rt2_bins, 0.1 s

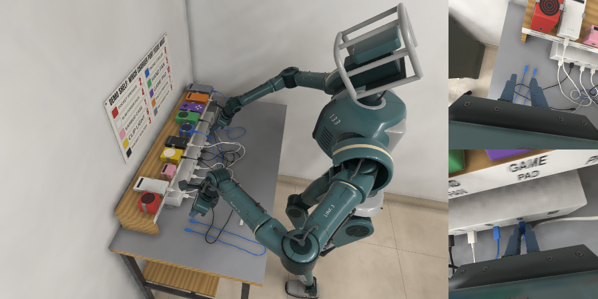R 631 -296 32, 54 0 -84, 2 -100 1, 11. L 534 322 204, 43 0 -90, 0 -100 0, 28. Base. Camera 297 844 1060, 17 -69 -71, -97 -23 -1

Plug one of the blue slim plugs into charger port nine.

0 128 128 128 128 128 128 198 128 128 128 128 128 128 190 128 128 128
